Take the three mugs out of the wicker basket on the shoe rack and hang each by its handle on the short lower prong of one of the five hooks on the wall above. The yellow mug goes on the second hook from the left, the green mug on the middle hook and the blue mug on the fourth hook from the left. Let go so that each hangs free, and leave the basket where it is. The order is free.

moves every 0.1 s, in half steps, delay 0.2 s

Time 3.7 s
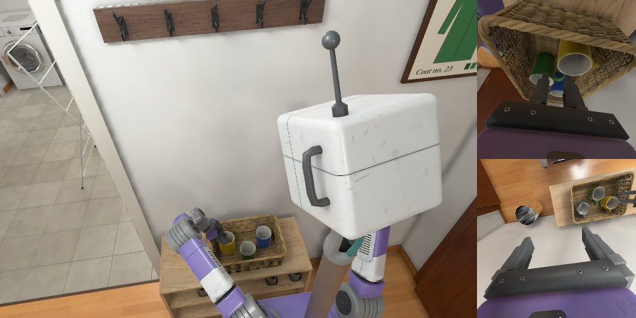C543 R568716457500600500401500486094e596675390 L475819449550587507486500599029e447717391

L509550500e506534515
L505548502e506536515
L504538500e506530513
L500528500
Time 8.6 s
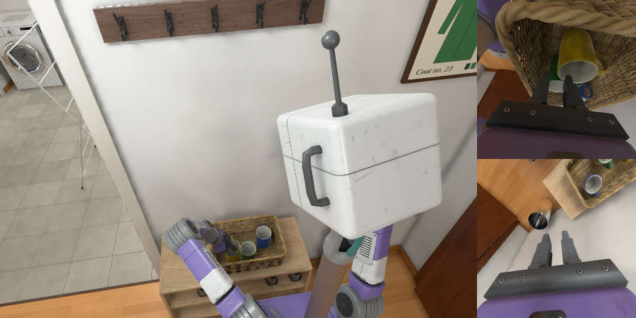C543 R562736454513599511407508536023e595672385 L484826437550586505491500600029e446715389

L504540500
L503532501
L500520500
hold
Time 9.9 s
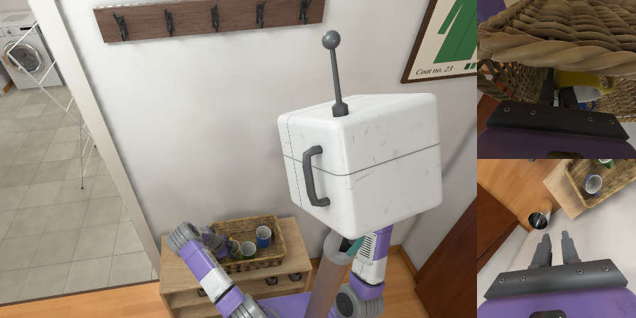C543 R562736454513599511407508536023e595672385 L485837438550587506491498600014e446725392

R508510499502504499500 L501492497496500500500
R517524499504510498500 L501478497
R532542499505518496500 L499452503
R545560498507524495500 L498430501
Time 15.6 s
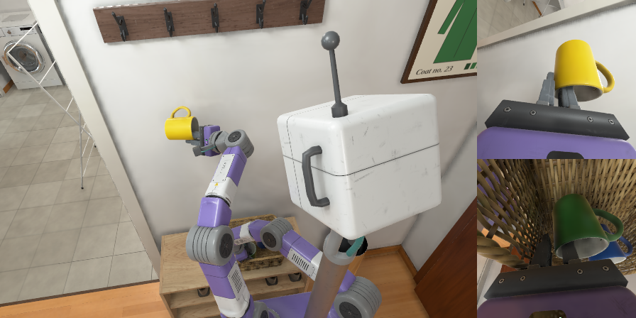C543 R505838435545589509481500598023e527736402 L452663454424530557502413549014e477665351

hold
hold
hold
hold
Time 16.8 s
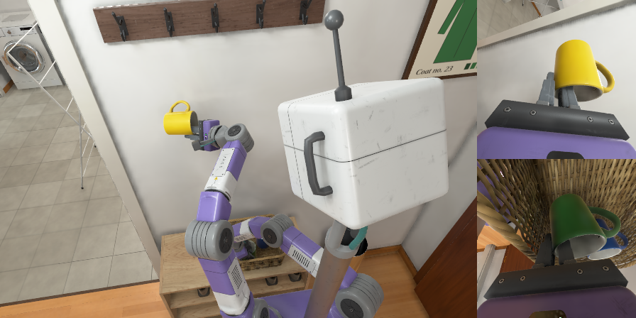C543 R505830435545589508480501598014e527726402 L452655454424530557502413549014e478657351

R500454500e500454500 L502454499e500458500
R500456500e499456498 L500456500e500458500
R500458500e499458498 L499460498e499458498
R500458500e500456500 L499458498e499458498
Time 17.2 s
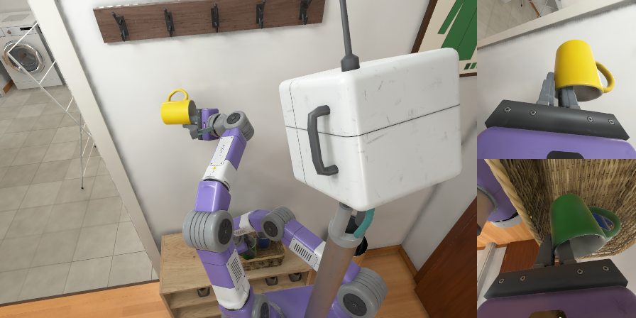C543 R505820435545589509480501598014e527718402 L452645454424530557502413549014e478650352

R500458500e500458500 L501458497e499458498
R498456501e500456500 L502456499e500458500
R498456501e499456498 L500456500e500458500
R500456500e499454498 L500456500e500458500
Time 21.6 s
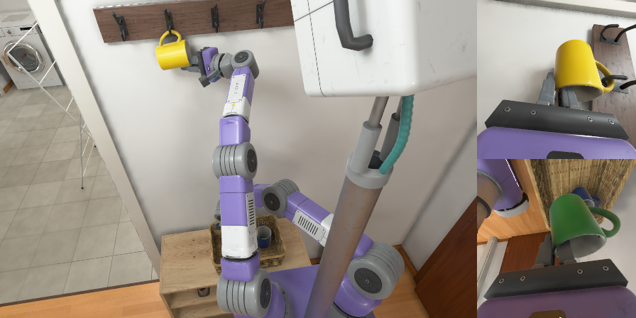C543 R505787435545589509480500598014e527684402 L452609484413515547489401511014e494632388

hold
hold
L500500500500500500536
hold
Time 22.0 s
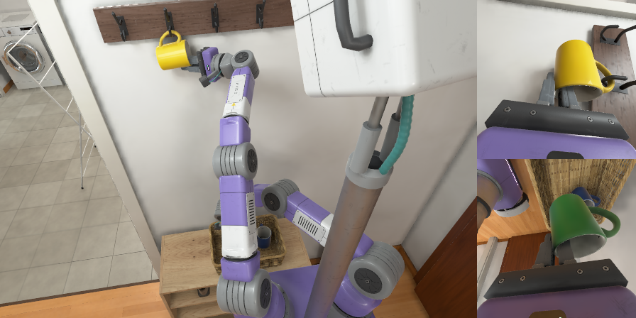C543 R505787435545589509480500598014e527684402 L452609484413515547489401511014e494632388

hold
hold
hold
hold
hold
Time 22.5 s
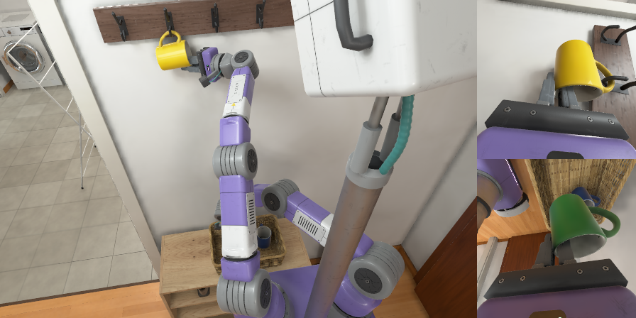C543 R505787435545589509480500598014e527684402 L452609484413515547489401511014e494632389

hold
hold
hold
L507496501501500502500
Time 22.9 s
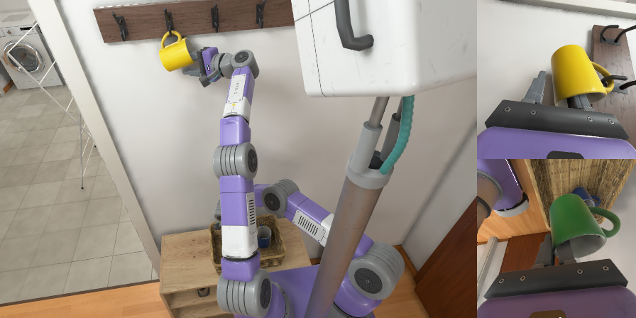C543 R505787435545589509480500598014e527684402 L452609484413515547489401511049e494632389

L520490502500500504500
L540484502499502507500
L559478501498502510500
L569476494498504512500
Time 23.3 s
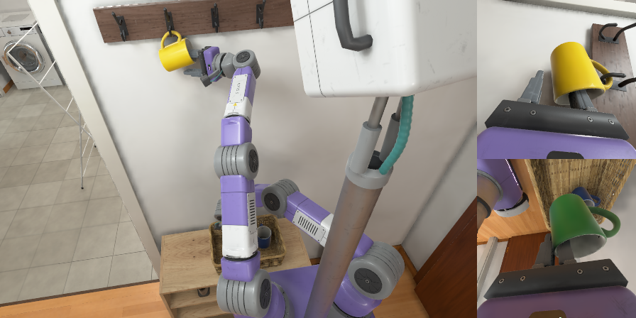C543 R505787435545589509480500598014e527684402 L453608484413514548491401511050e496633389

L571480489498506512500
L564486472498508512500
L556494452500510511500
L547500436500512509500
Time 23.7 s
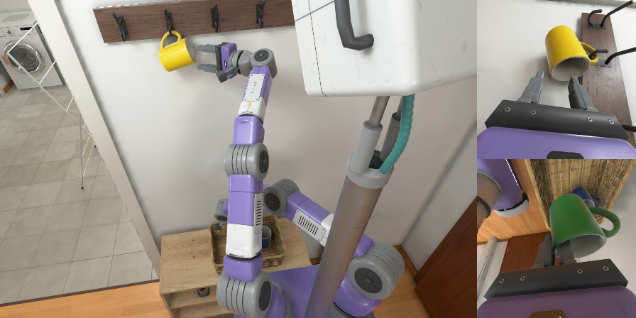C543 R505787435545589509480500598014e527684402 L467604483414508550499401513050e502631388

L539506424499512507500
L534512418498512505500
L524512429500510504500
L514510451499508503500
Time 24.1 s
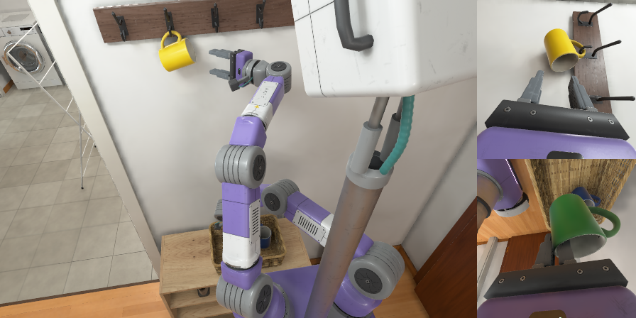C543 R505787435545589509480500598014e527684402 L478604471418501557507401513050e497619370

L507508475
hold
hold
L500500500
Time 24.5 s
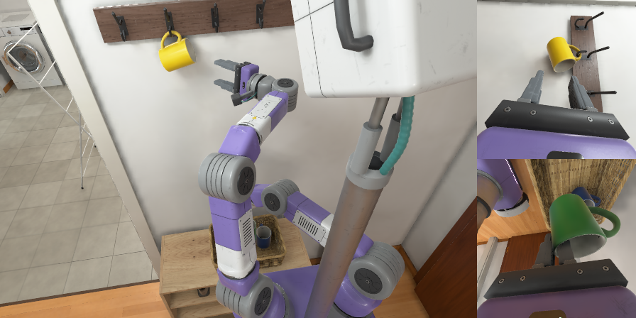C543 R505787435545589509480500598014e527684402 L481606459422499562511401512050e491614358

hold
R498486501502500504500 L492500492
R495470504505498507500 L486500487
R492448508507496510500 L471502473
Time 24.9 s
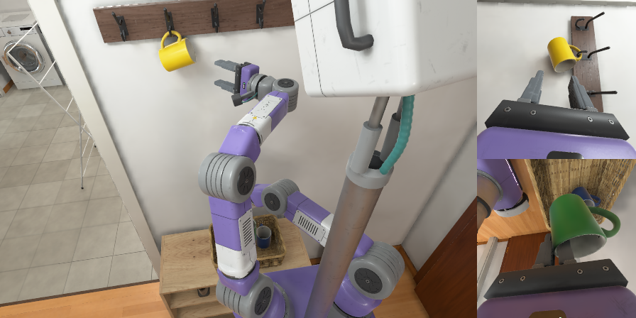C543 R505787435545589509480500598014e527684402 L481606459421500562510401513050e491614358

R491434508508494514500 L455502456
R490414513512492519500 L437504445
R487398516515492524500 L424508439
R486388517516490526500 L414512441
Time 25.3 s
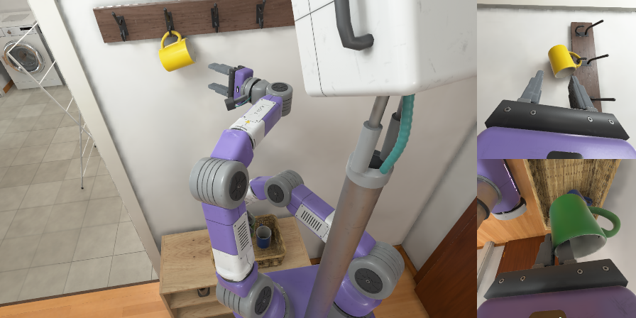C543 R503777436537592514478494597014e530672402 L476606454421500562510401513050e486612352

R487386516516490526500 L411514445
R487386516516490526500e560408476 L409518450
R486386517516490526500 L407522455
R486386517515490524500 L406524460
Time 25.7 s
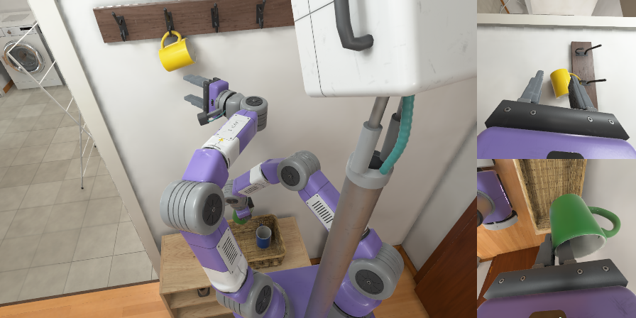C543 R501755440518595526473479594014e539649398 L458608442421500562510401513050e474613337

R486384517516490526500 L407528462
R486384517516490526500 L416528467
R486384517516490526500 L428526474
R486384517516490526500 L448518485
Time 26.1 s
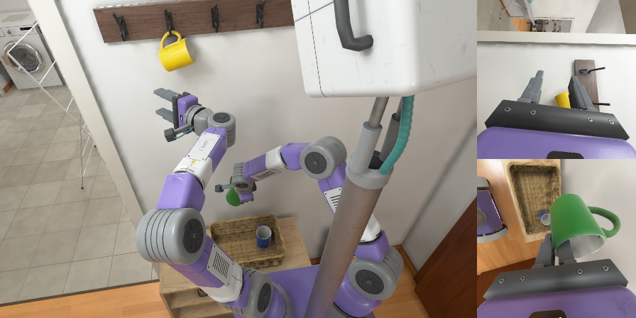C543 R498730443498593537472463589014e553632392 L438614433421500562510401513050e466616324

R486384517516490528500e565462474 L468512492
R487384516516490526500 L485506496
R487382516516490526500 L495502498
R485380515516490528500
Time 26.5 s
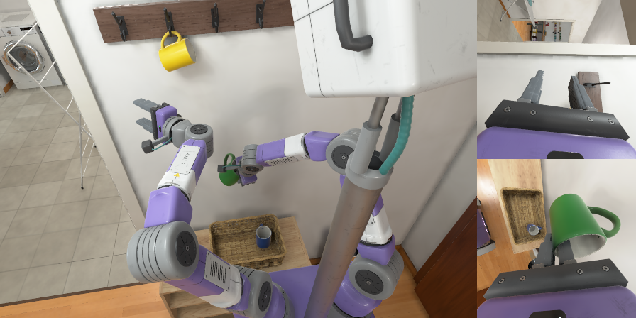C543 R494706447477585547474448582014e566622385 L426618429421500562510401513050e464618318

R487380514516490528500
R487380514516490526500
R487380516516490526500
R487380516516490528500
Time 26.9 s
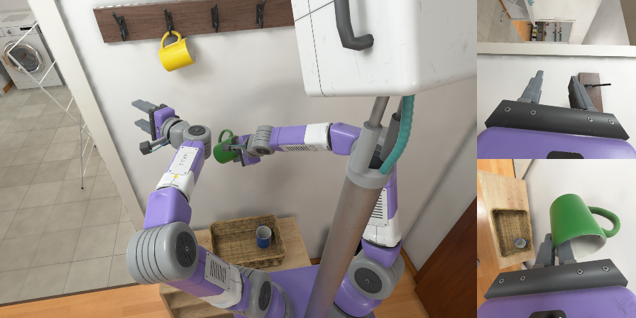C543 R492681450458574553479435573014e577617380 L425618429421500562510401513050e464618318

R487380514516490528500
R487380514516490528500
R488380514516490528500
R488378514516490528500
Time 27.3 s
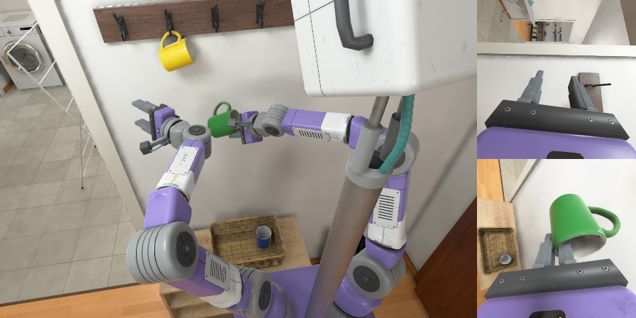C543 R489652453439555557489423563014e586616377 L425618429421500562510401513050e464618318

R488380514516490526500e516508513
R490394511515492524500e512510517
R493414509513494520500e506508513
R493432505509494516500e502504510
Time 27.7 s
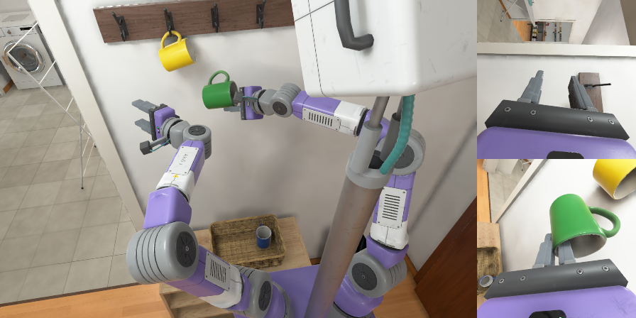C543 R486627456426536557500415553014e589617379 L425618429421500562510401513050e464618318

R495448504507496512500
R499470503504498509500
R500490500502498504500
hold
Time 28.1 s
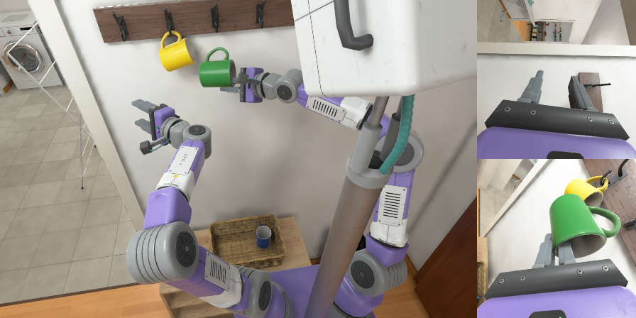C543 R485614457421526556506413549014e589618380 L425618429421500562510401513050e464618318

hold
R499486503501502502500
R498472510502502504500
R495454519502502504500
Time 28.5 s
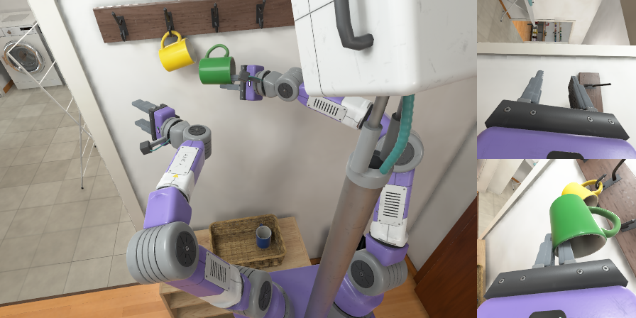C543 R485613458421524556507413548014e589618381 L425618429421500562510401513050e464618318

R496448532500502504500
R494454542 L500500500
R493468544502500504500
R494482542
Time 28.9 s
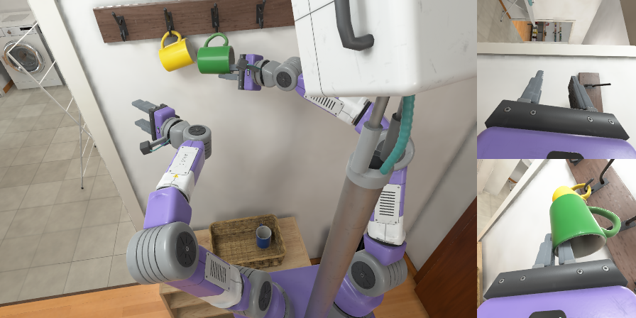C543 R484605462421523557509413548014e585619384 L425618429421500562510401513050e464618318

R495490539
R496496532
R497502528
R497506523
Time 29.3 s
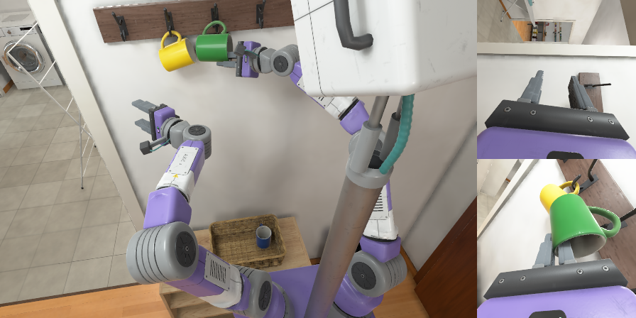C543 R483601472421522557510413548014e575626393 L425618429421500562510401513050e464618318

R497508523
R496510521
R498510520
R500512520506496499500
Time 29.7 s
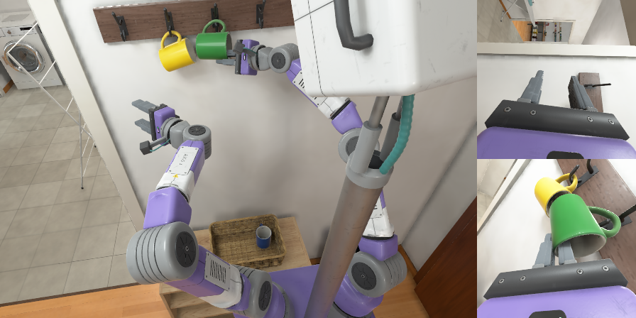C543 R482602476421522557510413548014e572628395 L425618429421500562510401513050e464618318

R502514519513492501500
R505514522520488500500
R507512521522484501500
R506512524526482500500
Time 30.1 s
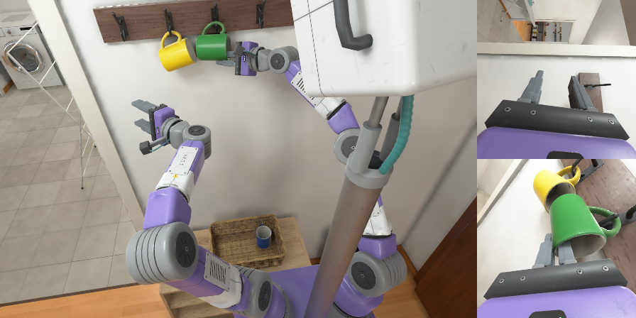C543 R482605481419520555508411544014e572631398 L425618429421500562510401513050e464618318

R505514526530482498500
R506510524528484499500
R506508519523488499500
R503506512513494499500
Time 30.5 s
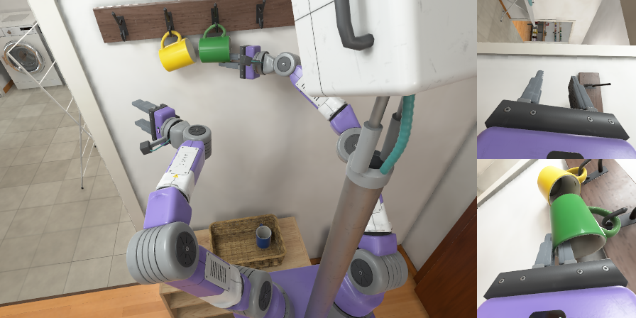C543 R483608486413511547503404527014e574637405 L425618429421500562510401513050e464618318

hold
R501500502
hold
hold
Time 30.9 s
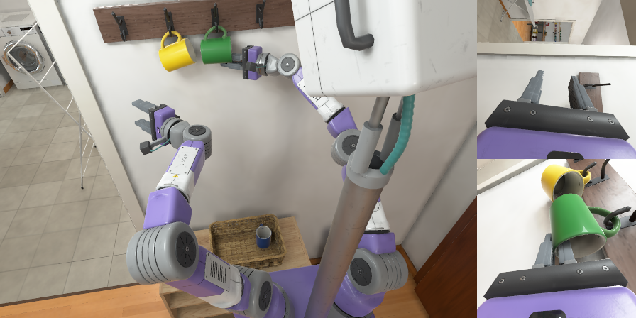C543 R484609488410506543501401516014e574642409 L425618429421500562510401513050e464618318

R501502502497500499537
hold
hold
hold
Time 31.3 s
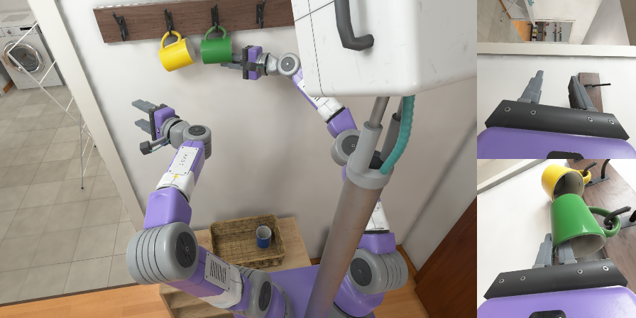C543 R484609488410507543500401516014e573642409 L425618429421500562510401513050e464618318

hold
hold
hold
hold
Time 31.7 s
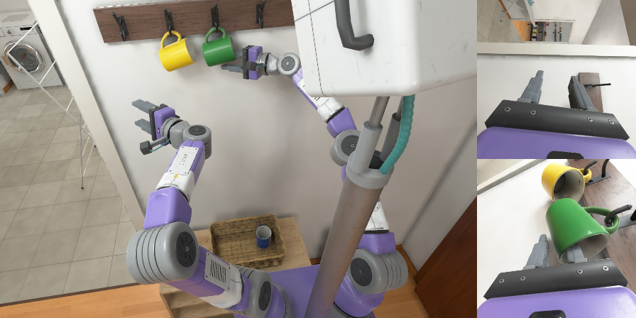C543 R484610489410507543500401517041e573642409 L425618429421500562510401513050e464618318

R500498500
R512494502
R525490502499500503500
R543482503501500506500
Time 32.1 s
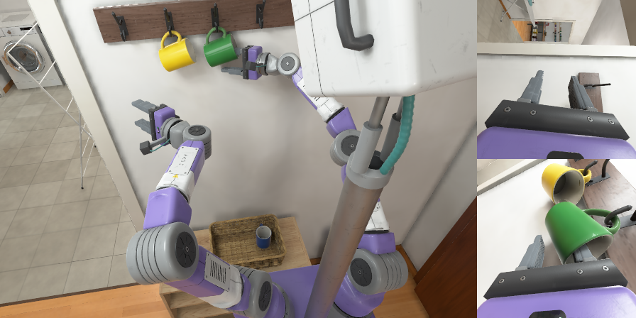C543 R484609488410508543500402517051e573642409 L425618429421500562510401513050e464618318

R558476503500500509500
R567476504500500509500
R566478497500498509500
R565486479498498510500
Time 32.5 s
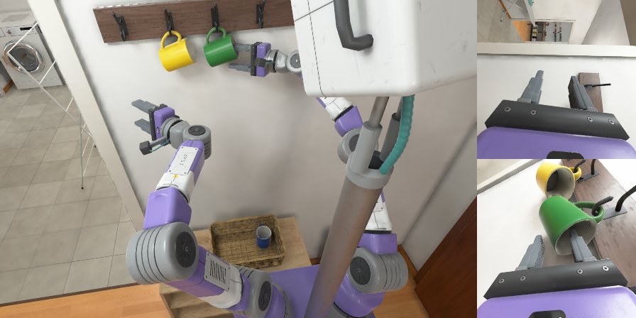C543 R492606489410504543504402518051e580641408 L425618429421500562510401513050e464618318

R561494459498500510500e605490476
R550500439499500507500
R537502430500500504500
R518504442499498503500
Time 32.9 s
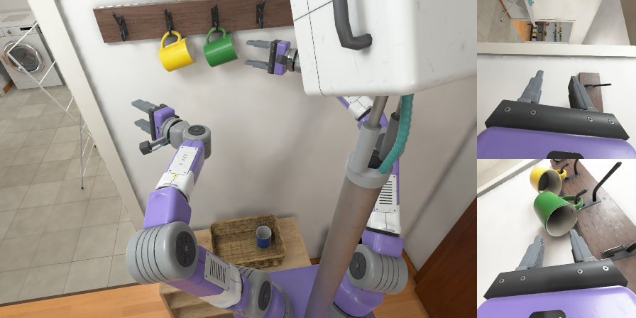C543 R507603483410498543512402519051e603638403 L425618429421500562510401513050e464618318

R507506462
R502504484
R500502496500500500500
hold
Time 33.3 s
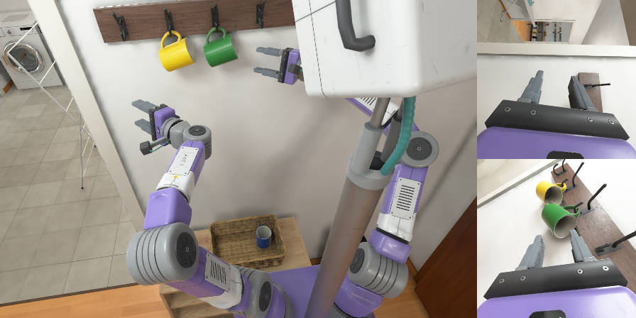C543 R512604472410496543513403519051e612635397 L425618428421500562510401513050e464618318

hold
R500510500498502496479
R500528500495504493500
R500552500490510487500
